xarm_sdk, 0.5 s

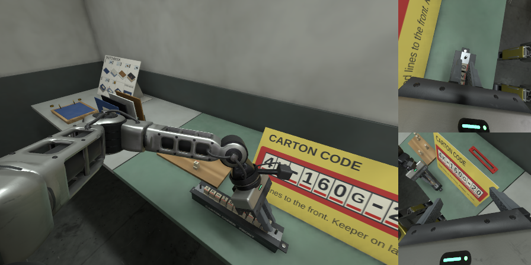R 447 -291 314, 40 47 -79, 77 -64 0, 110. L 393 -3 61, -8 -57 -82, -99 13 0, 14. Base. Head 29 34. Camera 118 43 475, 73 40 -55, 48 -88 0
right.set_servo_cartesian([446.9, -291.5, 314.1, 180.0, -38.1, 50.2])
right.set_gripper_position(850)
left.set_servo_cartesian([393.3, -2.7, 60.9, 179.8, -34.9, -97.2])
left.set_gripper_position(109)
base.move(0.0, 0.0, 0.0)
head.move(28.6, 33.7)

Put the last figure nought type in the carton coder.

right.set_servo_cartesian([447.2, -291.4, 314.0, 180.0, -38.2, 50.3])
left.set_servo_cartesian([393.3, -2.8, 51.5, 179.9, -34.9, -97.3])
left.set_gripper_position(78)
base.move(-0.1, 0.0, 0.0)
